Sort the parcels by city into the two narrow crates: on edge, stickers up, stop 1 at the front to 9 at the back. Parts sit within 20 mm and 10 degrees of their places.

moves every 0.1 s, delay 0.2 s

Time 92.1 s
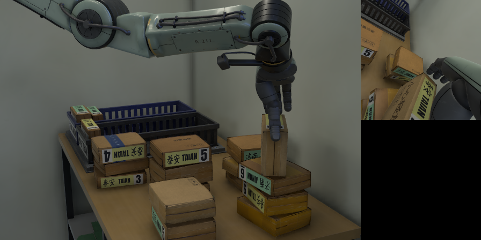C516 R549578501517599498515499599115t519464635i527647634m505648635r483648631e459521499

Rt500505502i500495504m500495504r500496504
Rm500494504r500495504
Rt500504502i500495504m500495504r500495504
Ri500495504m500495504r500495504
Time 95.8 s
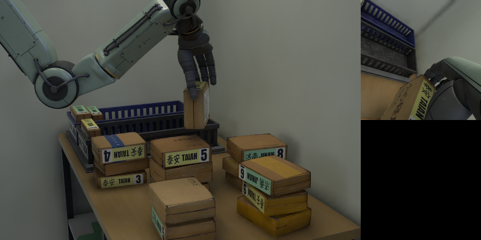C516 R502569566518598498515500599115t519476641i528633645m505631647r484626645e425561531

R450499543
R448500542t498507502i499484505
R446500543
R443499542
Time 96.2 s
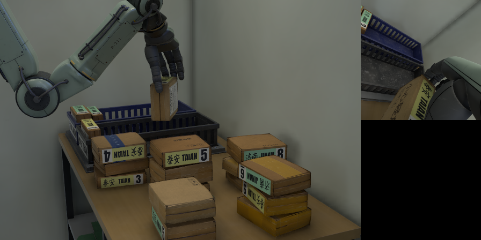C516 R482569582518598498515500599115t519476641i528633645m505631647r484626645e409568537

R442503540500498501500
R443509538501497501500
R449514533501492501500
R459517524501484501500
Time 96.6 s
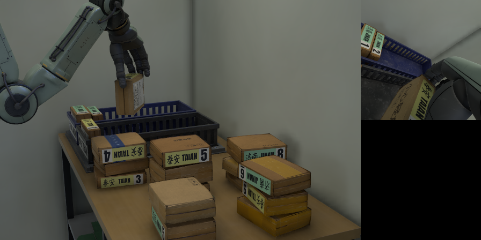C516 R456571599518598498514500599115t519476641i528633645m505631647r484626645e392573539

R474515515501477501500
R490509506501472501500
R500502501501474501500
R502500499501482501500
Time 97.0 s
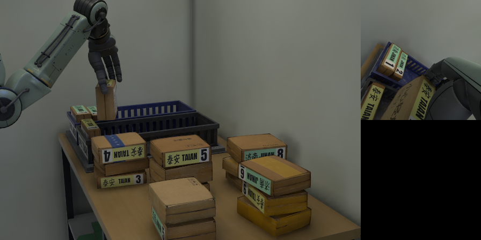C516 R443577607517598504482500598115t519476641i528633645m505631647r484626645e388573538

R502499499501490501500
hold
R500499500500499500500
hold
